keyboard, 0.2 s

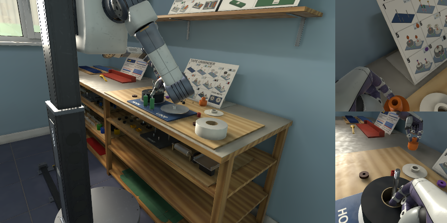R -72 324 1232, -52 85 10, 8 -7 99, 31, tips 16 15 124, 16 78 126, 7 44 65, -10 42 57, -22 41 51. L -42 290 1608, 18 90 -40, -91 0 -41, 7, tips 15 -31 124, 16 -63 125, 6 -44 67, -10 -40 59, -21 -39 53. Base. Camera 1208, 2 33 94, 100 -5 0

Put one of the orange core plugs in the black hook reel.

R> d6 r26 s8 thumb -1 -1 0 middle 0 -1 4 ring 0 0 2 little 0 0 2 L> a4 r26 s37 e2 x7 middle 0 0 -1
